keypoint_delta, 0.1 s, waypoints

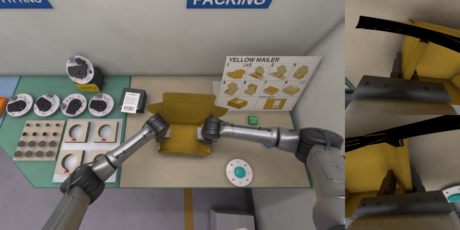R 160 798 186, 0 100 0, 100 0 -5, 36. L -57 804 201, 0 100 0, 100 0 -6, 9. Base. Head -11 69. Camera 834, 0 93 36, 100 0 0

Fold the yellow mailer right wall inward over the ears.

R500500499504500500495500501 L500500500490500500508500499 B500500500 E499500
